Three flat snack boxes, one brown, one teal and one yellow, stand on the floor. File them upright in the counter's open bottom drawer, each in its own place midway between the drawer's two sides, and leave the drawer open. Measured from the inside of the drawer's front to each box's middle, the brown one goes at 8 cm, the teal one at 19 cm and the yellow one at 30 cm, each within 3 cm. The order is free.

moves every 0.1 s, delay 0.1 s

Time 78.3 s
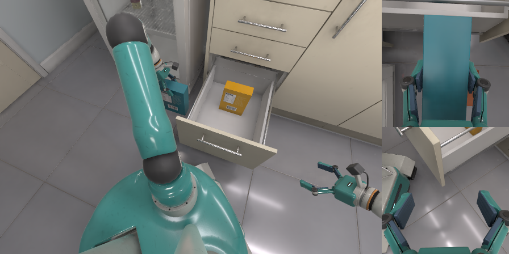C561 R607642277456567560581501558096e588561203 L478648387543588483463500407058e462554341

L509446503
L510446503
L510446503
L510448503
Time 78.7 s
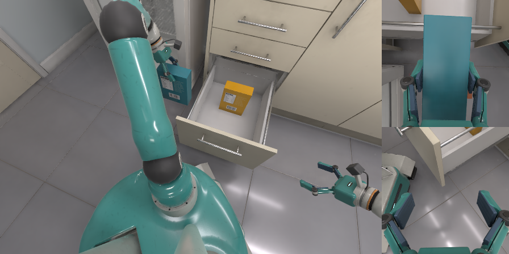C561 R607642277456567560581501558096e588561203 L482625388543588483463500407058e465545334

L507456503
L505467502
L503482501
hold
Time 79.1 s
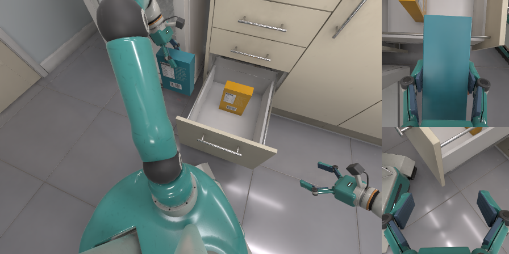C561 R607642277456567560581501558096e588561203 L486608389543588483463500407058e467541329

hold
hold
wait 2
L514498497
L531498493
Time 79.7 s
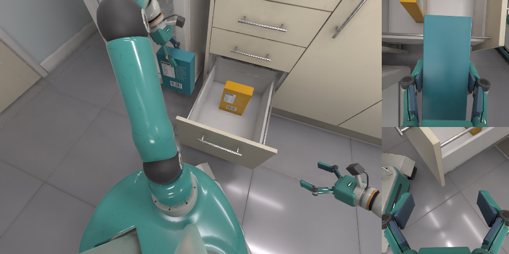C561 R607642277456567560581501558096e588561203 L486608389544588483463500407058e467541329

L543498490
L549498489
L553498489
L553497488
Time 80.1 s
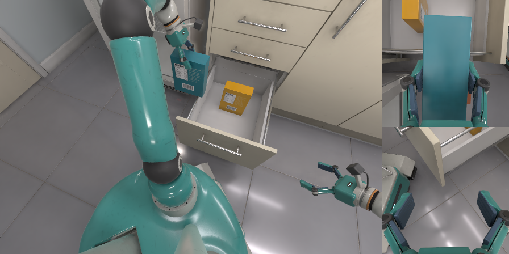C561 R607642277456567560581501558096e588561203 L503608385543588482463500407058e471538326

L552499488
L552501487
L552506485
L550510484
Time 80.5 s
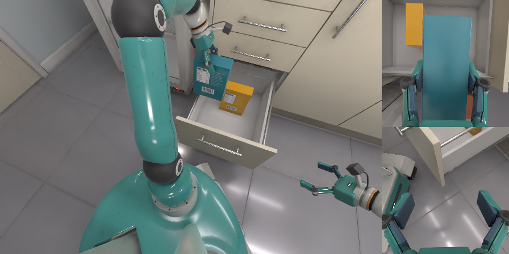C562 R607642277456567560581501558096e588561203 L527609379543588483463500407058e477537325

L547517483
L543525483
L535535486
L526542490500500500500
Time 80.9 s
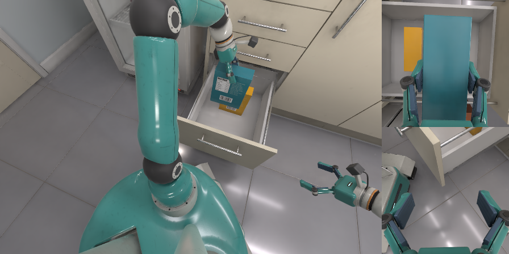C561 R607642277456567560581501558096e588561203 L548617372543588483463500407058e484538327

L515548494
L507551497
L501552499
L499549500
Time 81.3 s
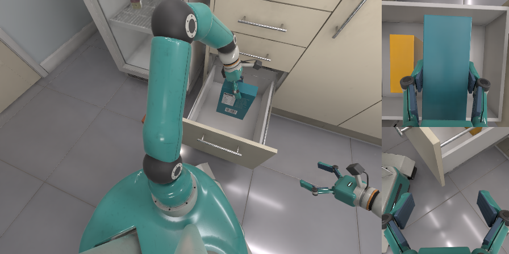C562 R607642277456567560581501558096e588561203 L556638369543588483462500407058e492545334

L499541500
L499533500
L499525500
L499519500
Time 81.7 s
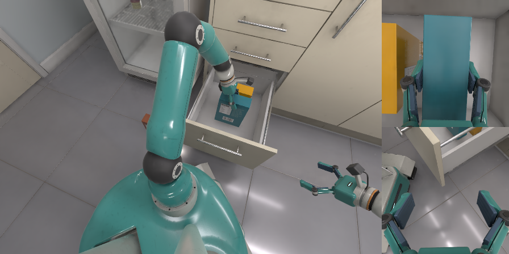C562 R607642277456567560581501558096e588561203 L556658369543588482463500407058e496555342

L499512500
L499508500500500500519
L500503500
hold
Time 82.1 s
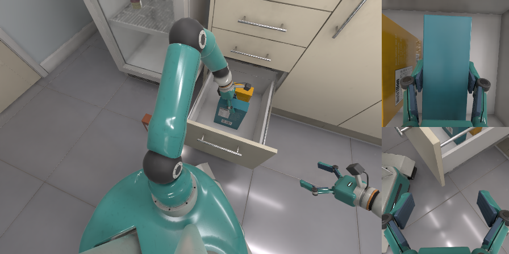C561 R607642277456567560581501558096e588561203 L556665369543588483463500407058e498559345

hold
hold
hold
hold
hold
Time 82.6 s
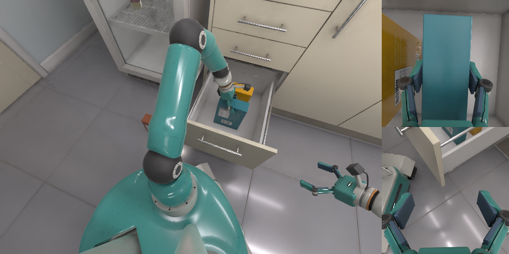C562 R607642277456567560581501558096e588561203 L556665369543588482463500407068e498559345

hold
hold
L499485500
L498472500
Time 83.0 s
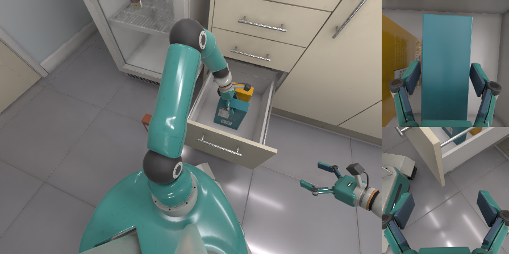C561 R607642277456567560581501558096e588561203 L556665369543588482463500407077e498559345

L493461500
L484459500
L468471500
L453488500500500500500
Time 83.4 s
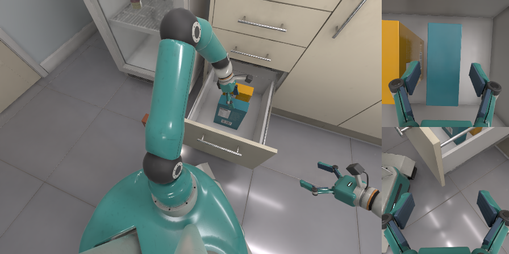C561 R607642277456567560581501558096e588561204 L552650369543588483463500407077e492550339

L448498500
L447500499500500500503
L446502500
L446503500
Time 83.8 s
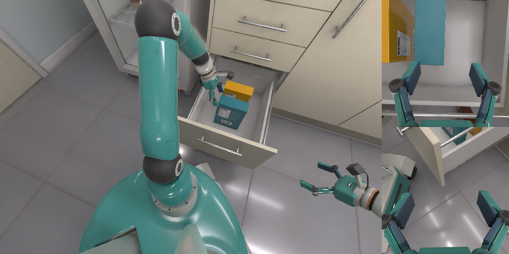C561 R607642277456567560581501558096e588561203 L531648369544588483463501407078e481545335

L447505500
L448507500500500501500
L448511500
L448514500
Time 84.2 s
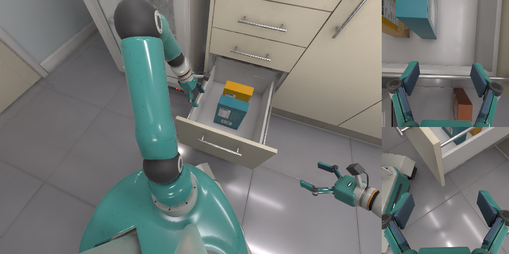C561 R607642277456567560581501558096e588561203 L507650369544588483463501407080e472544333

L449517500
L450520500500500501500
L452523500
L453525501500500501503
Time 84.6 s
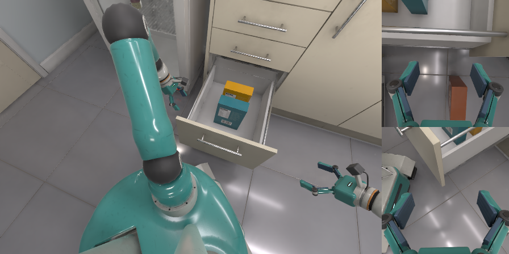C561 R607642277456567560581501558096e588561203 L485657369544588483463501407080e464548336

L454527500
L456529500
L458531500
L459533500500499501500
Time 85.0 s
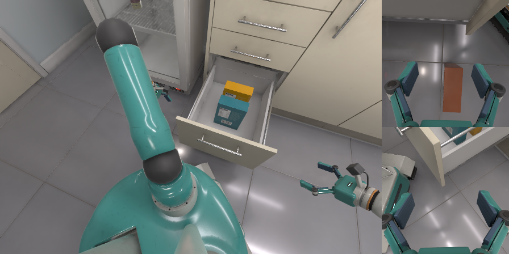C561 R607642277456567560581501558096e588561203 L465669370544588483463501407083e454558342

L461534500
L466534500
L477531500
L489525500
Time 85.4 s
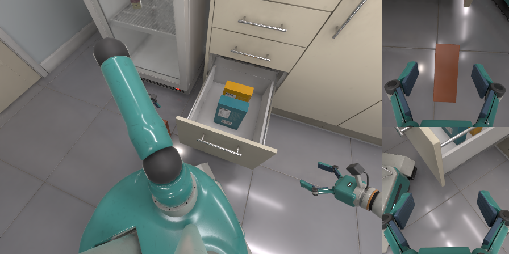C561 R607642277456567560581501558096e588561203 L448685370544588483464500407083e443573346

L496514500
hold
hold
hold
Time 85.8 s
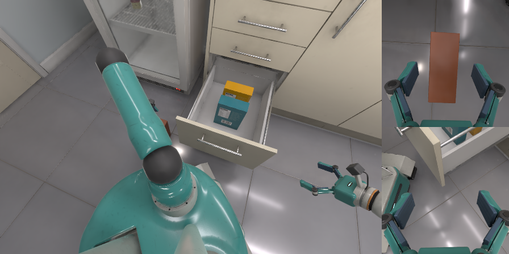C561 R607642277456567560581501558096e588561203 L445692370543589484464500407083e441580347

L501509501500501501500
L500519502
L500524501
L500524500
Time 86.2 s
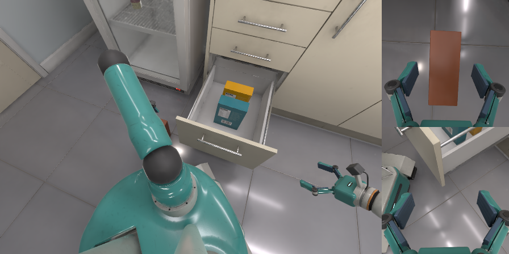C562 R607642277456567560581501558096e588561203 L445696370542589483463500407083e441583349

L500525500
L500525500
L500522500
L500517500
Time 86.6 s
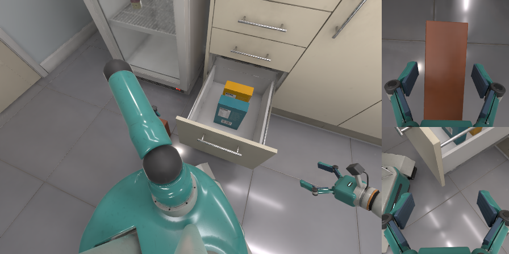C561 R607642277456567560581501558096e588561203 L445708370542589483463500407083e440593350

L499509500
hold
hold
L500498500500500500473
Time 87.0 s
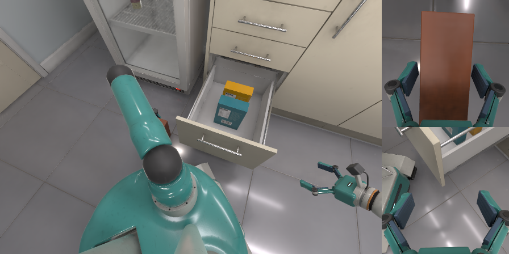C561 R607642277456567560581501558096e588561203 L445713370542589483463500407083e439598351

hold
hold
hold
hold
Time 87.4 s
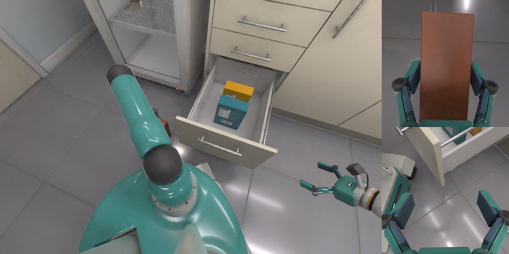C561 R607642277456567560581501558096e588561203 L445713370542589483463500407066e439598351

hold
hold
L500499500500500499497
hold
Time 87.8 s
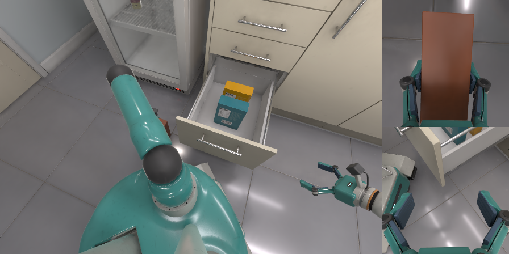C561 R607642277456567560581501558096e588561203 L445713370542589483463500407059e439598351

L500499500500500500500
hold
hold
hold
L500491500
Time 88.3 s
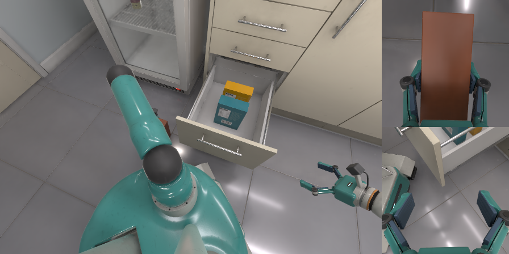C561 R607642277456567560581501558096e588561203 L445713370543589483463500407059e439598351

L501481500
L501469500
L503461500
L508454500
